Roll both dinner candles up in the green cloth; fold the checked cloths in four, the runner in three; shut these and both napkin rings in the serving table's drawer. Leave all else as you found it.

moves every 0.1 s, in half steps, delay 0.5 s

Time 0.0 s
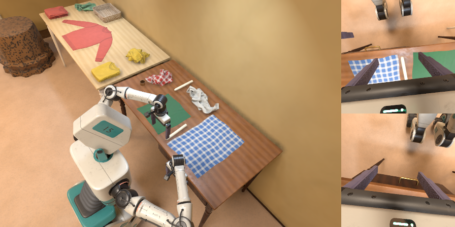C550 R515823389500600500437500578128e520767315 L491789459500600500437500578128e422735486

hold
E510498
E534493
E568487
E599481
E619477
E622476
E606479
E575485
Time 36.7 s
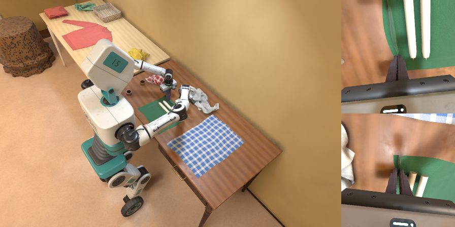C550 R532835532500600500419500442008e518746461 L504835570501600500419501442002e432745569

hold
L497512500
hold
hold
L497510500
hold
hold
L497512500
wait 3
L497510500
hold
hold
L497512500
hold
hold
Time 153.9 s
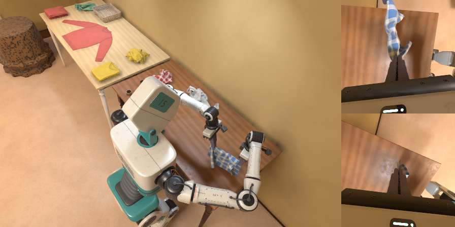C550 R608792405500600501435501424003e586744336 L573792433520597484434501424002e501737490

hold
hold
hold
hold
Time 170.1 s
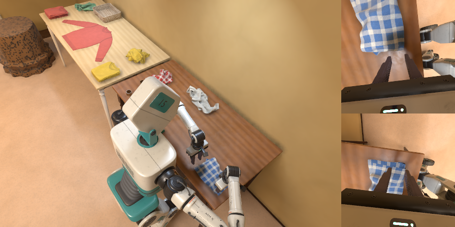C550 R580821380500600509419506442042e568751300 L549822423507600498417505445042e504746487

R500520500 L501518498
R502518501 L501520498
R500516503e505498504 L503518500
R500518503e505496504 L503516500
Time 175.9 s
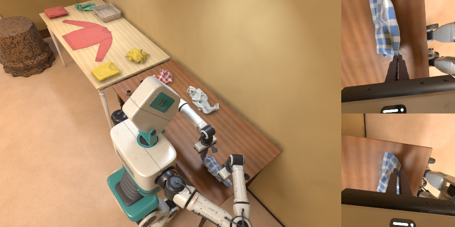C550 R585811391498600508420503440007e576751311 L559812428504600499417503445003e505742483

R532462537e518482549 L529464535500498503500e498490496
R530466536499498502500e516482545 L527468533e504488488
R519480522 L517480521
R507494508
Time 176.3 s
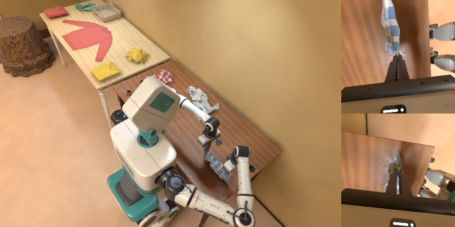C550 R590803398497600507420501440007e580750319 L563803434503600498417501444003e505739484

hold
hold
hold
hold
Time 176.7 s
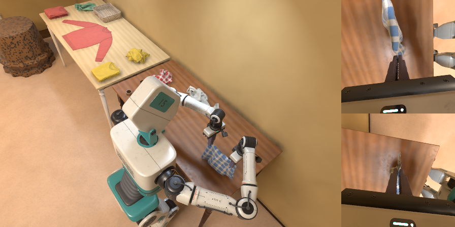C550 R596795405495600506421500438007e584746329 L569796441501600498418500443003e505736483

hold
hold
hold
hold
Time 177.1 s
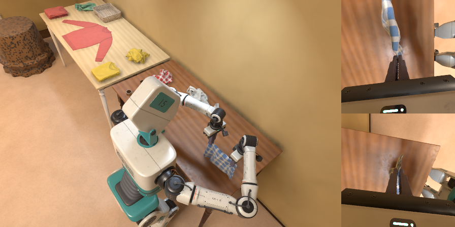C550 R597795406495600506421500439007e585746330 L569795441502600498418500443003e505735482

hold
hold
hold
hold
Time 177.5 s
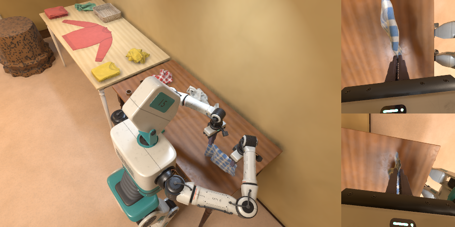C550 R597795406495600506421500439007e585746330 L569795441502600498418500443003e505735482

hold
hold
hold
hold
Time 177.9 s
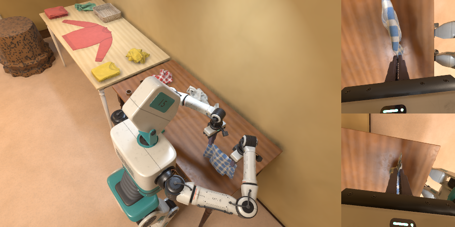C550 R597795406495600506421500439007e585746330 L569795441502600498418500443003e505735482

hold
hold
hold
hold
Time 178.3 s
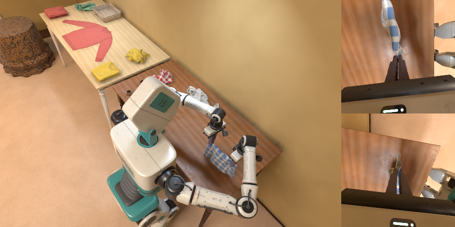C550 R597795406495600506421500439007e585746330 L569795441502600498418500443003e505735482

hold
hold
hold
hold
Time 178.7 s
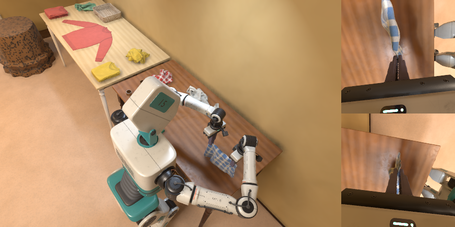C550 R597795406495600506421500439007e585746330 L569795441502600498418500443003e505735482

hold
hold
hold
hold
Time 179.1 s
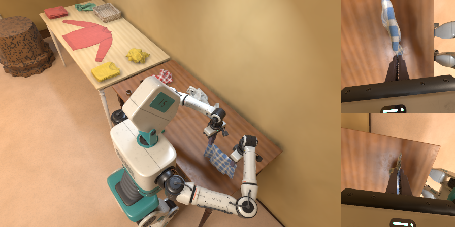C550 R597795406495600506421500439007e585746330 L569795441502600498418500443003e505735482

hold
hold
hold
hold
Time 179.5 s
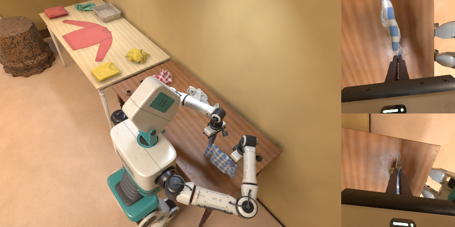C550 R597795406495600506421500439007e585746330 L569795441502600498418500443003e505735482

L500494503
R501500498 L500490503
L499488504
L499488504
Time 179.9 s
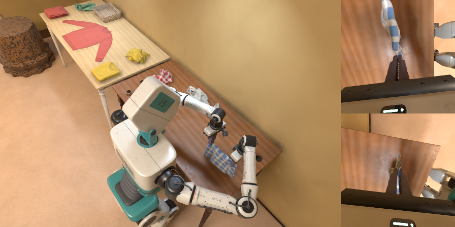C550 R597795406495600506421500439007e585746330 L569795441502600498418500443003e505735482

R501500498 L499486504
L499488504
L499492502
hold
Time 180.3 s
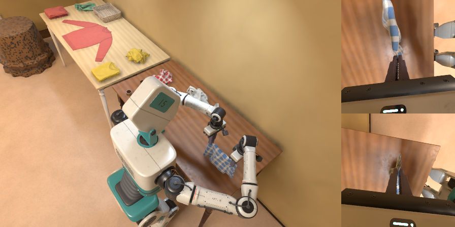C550 R597795405495600506421500439007e585746330 L569794441502600498418500443003e505734482

hold
hold
hold
hold
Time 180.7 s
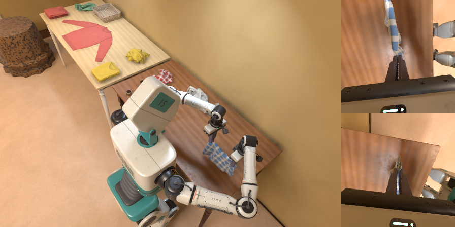C550 R597795405495600506421500439007e585746330 L569791442502600498418500443003e504733483

hold
R506504512 L506504515498500499500
R513508525 L512508527
R515510529 L514510531498498499500
R513510523 L513510523
R509510514 L511510516498500499500
R507510508 L507510508
R504510501 L504510501498500496500
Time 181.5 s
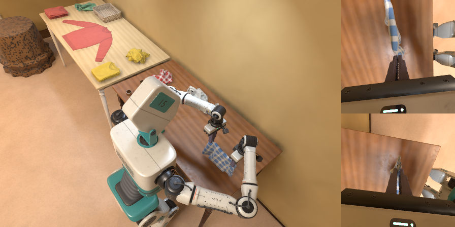C550 R597795406495600506421500439007e585746331 L569791443502600498418500443003e504733483

R503510492501500498500 L502510494498500496500
R504510485 L503510487498500496500
R503512480501500498500 L502510481
R503512477 L503512477497500498500
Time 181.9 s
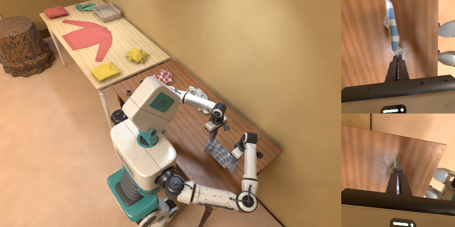C550 R600797411495600506421500439007e586747336 L572794448503600496418500442003e504735484

R504512475 L503512477497500498500
R503514477 L501514478498500496500
R500514477501500498500 L499516479
R496516479 L497516480500500497500
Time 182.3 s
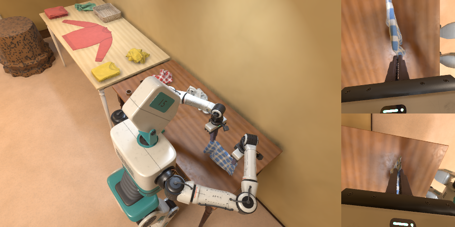C550 R601800410496600506421501439007e586748335 L573796447505600495418501442003e504736485

R495518481 L495516481
R495520481 L493520482
R495520481 L492522481498500499500
R492520481501500498500 L492524481
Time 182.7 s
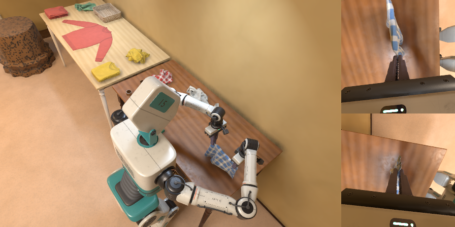C550 R601803405496600507421501438007e584749329 L574799442507600493418502442003e504738485

R490522480 L491524483
R489522479 L489524481501500498500
R489524481 L486524482
R489524481 L486524482
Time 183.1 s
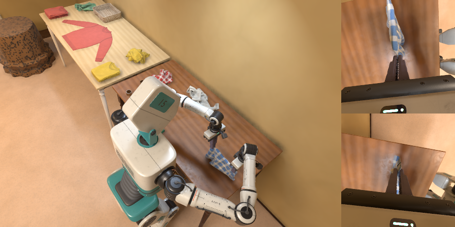C550 R600806401497600507421502438007e583750324 L573803438509599493418503442003e505740484

R486522482 L485524483498500499500
R485522481501500498500 L485524483
R483524482 L485524483501500498500
R483524482 L483526482503500500500
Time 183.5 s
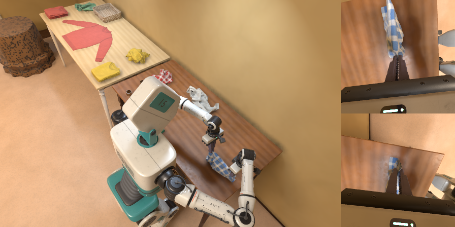C550 R598811397498600508421503438007e580752319 L571808434510599493418504442003e505742484

R483526482 L481528483
R482526481501500498500 L479528481503502500500
R479526481 L479526481
R480524480 L479526481503500500500
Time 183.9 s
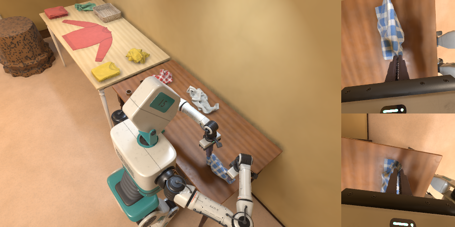C550 R595816393498600508421504438007e578753314 L567813430510599492418504442003e505745485

R482524481501502498500 L481526483
R481522483 L481526483502500501500
R481522483 L482524484503500500500
R484520485 L484520485503500500500
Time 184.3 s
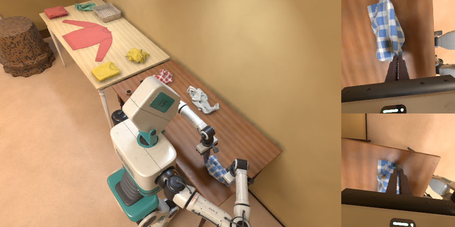C550 R591822389499600509421505438007e575753310 L564819426511599494418505443003e505747485

R485516486501500498500 L485518486503500500500
R487512487 L486516489
R489512489 L486514489503500500500
R490512490 L487514490
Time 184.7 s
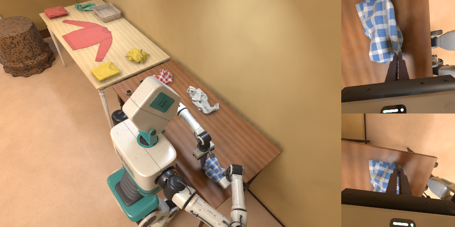C550 R587827385500599510421506439007e572753305 L559825422511599495418506443003e506749483

R490510490501500498500 L489512491
R490508490 L492510491503500500500
R490506493 L493508492
R496504495 L495504496
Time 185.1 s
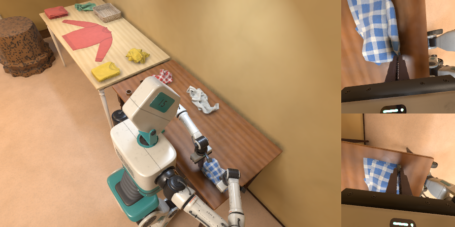C550 R583831382501599511421507439007e569753301 L555829418511599497418508443003e506751481

R500502497
hold
hold
L500504500500500503512
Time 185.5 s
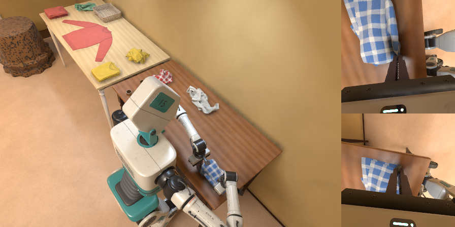C550 R581833380502599512421509439007e567752299 L554832417512599499418509443003e507752480

R500502500
L497502500500500500500
R500502500
R500502500 L502500501500500500515
R500504500
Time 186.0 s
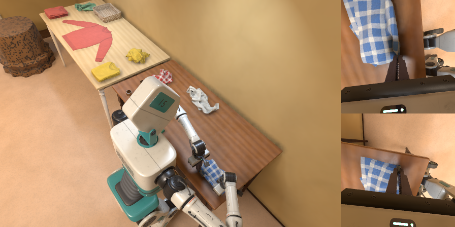C550 R581833379502599512421508439007e567752299 L553832416512599500418510443003e507752480

hold
L500502500
R502502501500500500509
L500504500
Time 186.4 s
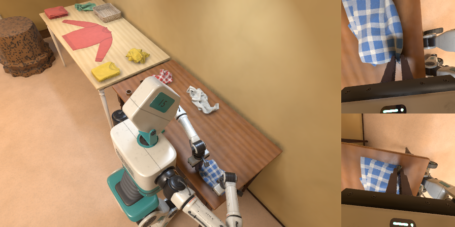C550 R581834379502599511421508439007e567752299 L553832416511599500418509443015e507752480

hold
L501502498
L501502498
R500498500 L500504500
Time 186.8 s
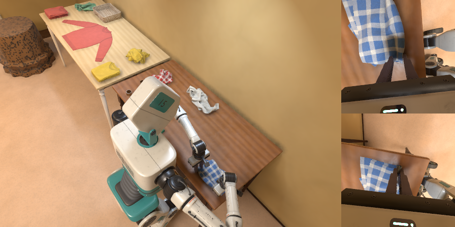C550 R581834379502599511421508439007e567752299 L553833416511599500418509443031e507752480

R502498501500500500517
R503500502 L500504500
R505502504501500498517
R505502504 L500502500
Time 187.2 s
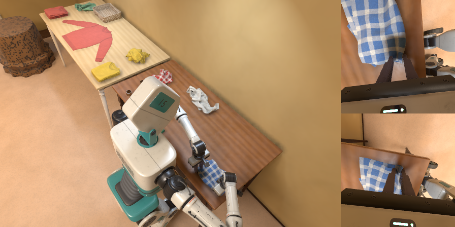C550 R581834379502599511421508439016e567753299 L553833416511599500418509443031e507752479

R502500504 L500502500
R502500504
hold
hold
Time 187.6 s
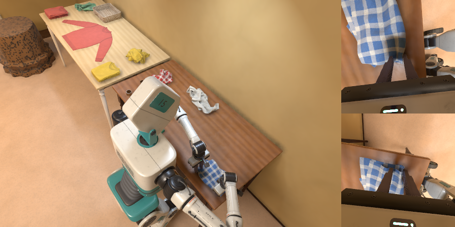C550 R581834380502599511421508439033e567753299 L553834416511599500418509443031e507753479

hold
hold
hold
R498488499 L498486499
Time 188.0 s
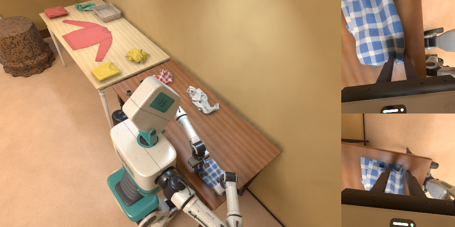C550 R582834380503599512421509439050e567753300 L553834416511599500418509443030e507753479

R498476496 L497474498
R498472496 L497470500
R498472496 L496472502
R501474496 L496476502
R502476497 L498478503
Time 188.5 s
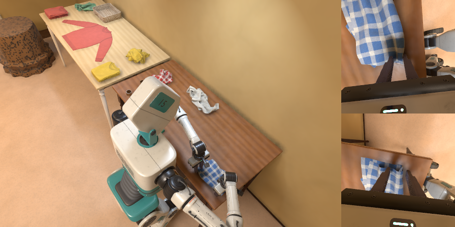C550 R582834380503599512421509439050e567753300 L553834416511599500418509443030e507753479

R508478499499500502500 L500478507497500500500
R516478502498500503500 L501480516
R528478506499500504500 L501484528496500502500
R540480508501500506500 L502484540496500502500
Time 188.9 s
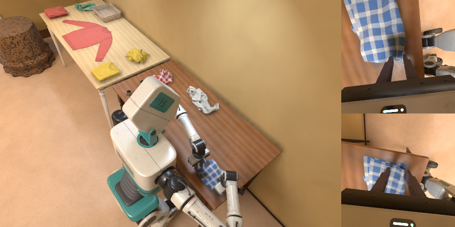C550 R582828380503599512421509439050e566751298 L552828416511599500418509443030e507749480

R551482509500500507500 L507484550494500501500
R559482512498498506500 L508486559494500501500
R569482515499498504500 L508488569493500502500
R576482516501500506500 L509488577493502502500
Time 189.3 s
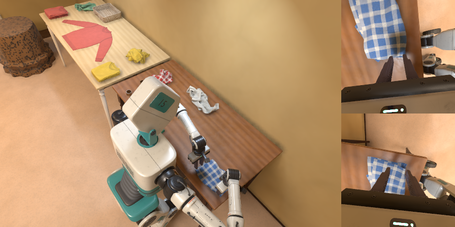C550 R583824379502599511421508439050e566751299 L552824418511599498418508443030e506748483

R585484517500500507500 L510490583493502502500
R584486519498500506500 L511494581494500501500
R551492512 L505496552
R518498503
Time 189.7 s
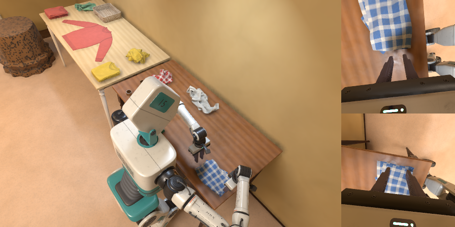C550 R596819382496599511421503438050e572752306 L553820430510599494418505443030e499747494

hold
L501500498
hold
hold
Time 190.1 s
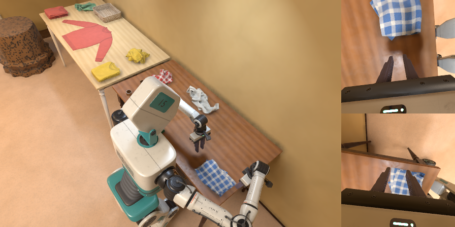C550 R611816385491599510421499438050e578754315 L555818446509599489418501443030e492748502

L500500500 B500500496
B500500484
B500500467
R501500496 B500500451
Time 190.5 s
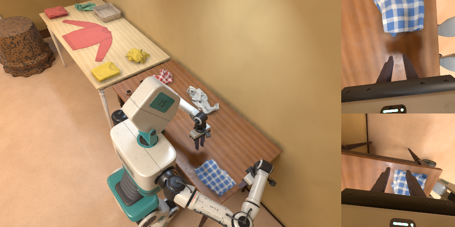C550 R614815386491599510421499439050e579754316 L555818448509599489418501443030e491748503

L501500496 B500500440
B500500435
B500500435
B500500441
